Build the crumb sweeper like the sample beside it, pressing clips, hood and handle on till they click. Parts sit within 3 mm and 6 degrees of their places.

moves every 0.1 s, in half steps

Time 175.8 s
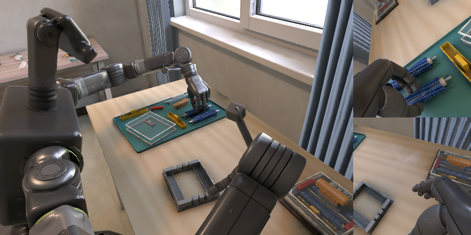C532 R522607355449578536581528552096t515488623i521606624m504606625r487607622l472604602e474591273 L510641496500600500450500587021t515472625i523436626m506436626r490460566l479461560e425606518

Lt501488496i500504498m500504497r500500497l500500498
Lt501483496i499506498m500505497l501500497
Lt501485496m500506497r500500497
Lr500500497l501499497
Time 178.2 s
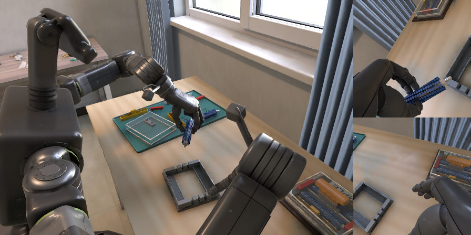C532 R522608355449578536581528552096t515488623i521606624m504606625r487607622l472604602e474592274 L499622429500600501401500513019t515470624i523436625m507436625r490457556l478458551e445589504

L480498393498458501500
L479500387500458500500e577458379
L476510386500460500500e564446370
L479526396499466498500t502487497e545438377
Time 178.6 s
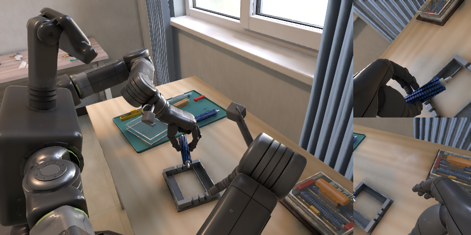C532 R522607355449578536581528552096t515488623i521606624m504606625r487607622l472604602e474591274 L495623407500600501401500485019t515470624i523437625m507436625r490457556l478458551e460581482

L481544411499470498500e531444388
L488552444500478500500e520476420
L493550474498486501500e513506455
L496532493498492501500
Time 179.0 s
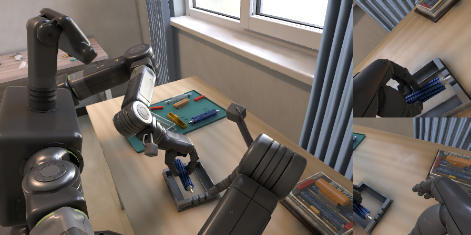C532 R522608355449578536581528552096t515488623i521606624m504606625r487607622l472604602e474591274 L493633394500600501405500469019t516470624i523436625m507436625r490457556l478458551e465575465

L497512499
hold
hold
hold
L498500504495502499500
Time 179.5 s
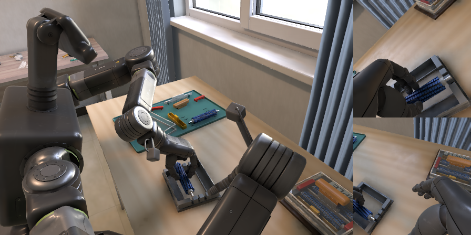C532 R522608355449578536581528552096t515488623i521606624m504606625r487607622l472604602e474591274 L493635394500600500405500468019t516470624i523436625m507436625r490457556l478458551e466576464

L496504505491504496500
L496506505
L498506504
L498510501
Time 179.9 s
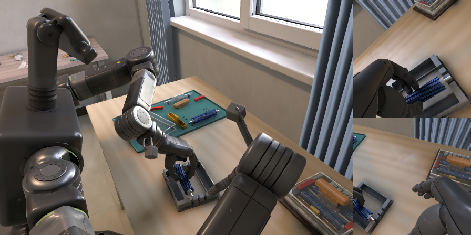C532 R522608355449578536581528552096t515488623i521606624m504606625r487607622l472604602e474591274 L493636394501600496405500470019t516470624i523436625m507436625r490457556l478458551e465578467

L498514501
L498514501
L498514501e504526500
L497514499e505534501
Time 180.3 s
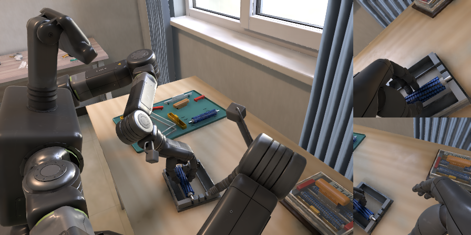C532 R522608355449578536581528552096t515488623i521606624m504606625r487607622l472604602e474591274 L493640394501600496405500470019t516470624i523436625m507436625r490457556l478458551e466581467

L497514499e505534504
L498508501
hold
Lt501486496i499508498
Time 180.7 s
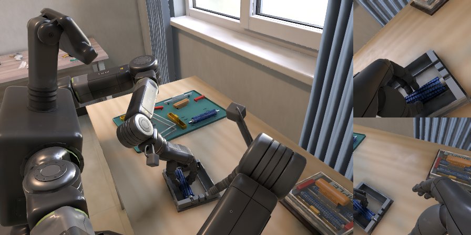C532 R522608355449578536581528552096t515488623i521606624m504606625r487607622l472604602e474592274 L493642394501600496405500470018t516470624i523437625m507437625r490457556l478458551e466585467

hold
hold
L498498501t501493498i500504499m500503499
Lt501500500i500499500m500501500
L498500501t500501500m500499500
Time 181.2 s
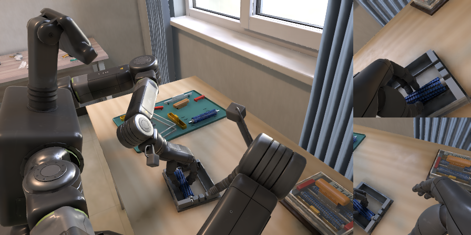C532 R522608355449578536581528552096t515488623i521606624m504606625r487607622l472604602e474592274 L493642394501600496405500470020t516471625i524436626m507436625r490457556l478458551e466585467

L498498501t500501500i500498500m500498500
L498486501t500502500i500498500m500497500
L498472501t500502500i500497500m500497500
L498460504500504500500t500508500i500492500m500492500r500502504l501502502
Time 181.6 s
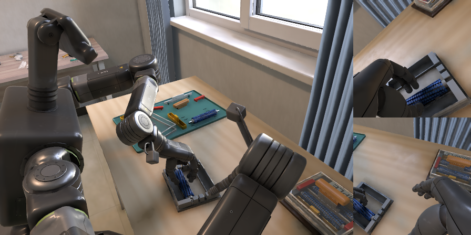C532 R522608355449578536581528552096t515488623i521606624m504606625r487607622l472604602e474592274 L493640394501600496405500470025t516473625i524434626m507433625r490457556l478458551e466584467

L499450505500508500500t499509500i500491500m500492500r500501503l501502503
L502438520500516500500r500502507l500502506
L509430539500522500500r500500504
L515438568500530500500r500500504
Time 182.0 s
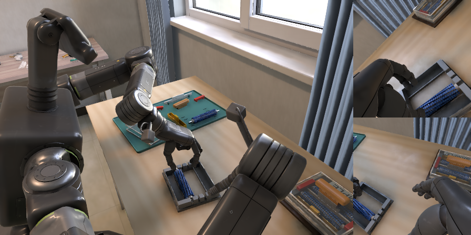C532 R522608355449578536581528552096t515488623i521606624m504606625r487607622l472604602e474592274 L495627399501600496402500482042t515482625i524425626m507425625r490459562l478461557e463579474

L521452590500536500500r500500502l501500502e447488609
L525472599500538500500r500500502
L524484598501540497500l501500502
L523494593501540497500r500501501l500500501
